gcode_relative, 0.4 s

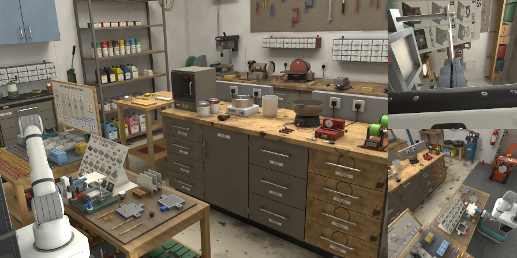R 385 308 160, 100 0 0, 0 1 100, 2. Base. Camera -426 -1359 954, 68 68 -29, 70 -72 -5

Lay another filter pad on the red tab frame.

G91 G1 X0.4 Y-0.1 Z-6.1 A0.0 B0.0 C0.0 S0.4
